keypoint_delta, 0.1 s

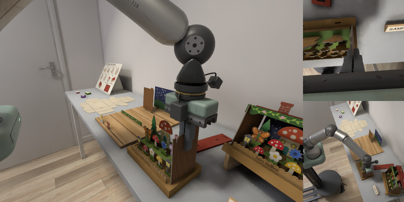R 84 205 295, 0 100 0, 61 0 -79, 2. Base. Camera 315, 0 30 95, 100 1 0

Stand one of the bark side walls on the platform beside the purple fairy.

R500500500503501496497501504 B500500500
